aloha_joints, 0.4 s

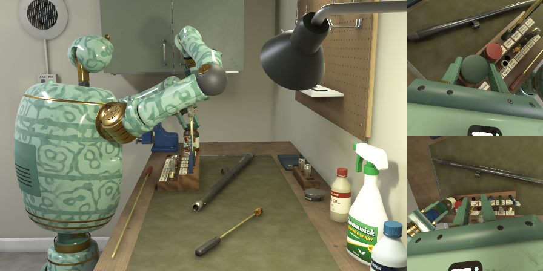R joints 142 55 -89 116 -115 125 -121, 427 -246 1222, 37 0 -93, -61 -76 -24, 24. L joints 88 16 -59 78 -112 99 110, 544 -32 1070, -8 -65 -75, -99 13 -1, 53. Torso joints 287. Base. Camera -645 -1377 1397, 67 71 -20, 73 -69 -1
[1.533, 0.283, -1.030, 1.356, -1.951, 1.719, 1.924, 0.48, 2.473, 0.968, -1.561, 2.023, -2.015, 2.182, -2.110, 0.22, 0.287, 0.000, 0.000, 0.000]

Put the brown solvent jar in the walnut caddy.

[1.507, 0.281, -1.012, 1.365, -1.978, 1.727, 1.918, 0.39, 2.472, 0.968, -1.561, 2.024, -2.015, 2.182, -2.109, 0.22, 0.287, 0.000, 0.000, 0.001]
